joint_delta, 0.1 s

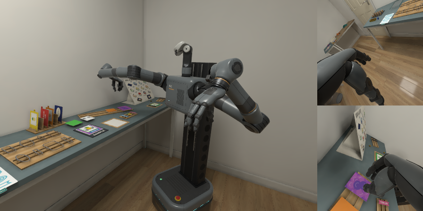R joints 109 9 118 87 -144 -85 103, 366 -564 999, 1 -9 -100, -98 -21 1, 21, tips 17 28 124, 25 65 125, 6 66 125, -13 40 67. L joints -17 66 56 131 83 -98 17, 385 468 1045, 0 0 -100, -100 0 0, 96, tips 17 13 122, 29 -106 123, 6 -107 125, -18 -107 121. Torso joints 541. Base. Camera 815 844 1257, -52 -81 -27, -84 53 3

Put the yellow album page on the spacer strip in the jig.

R500498500500500498501499t500500500i500500500m500500500r500500501 L500500499498500501498500 B561502538
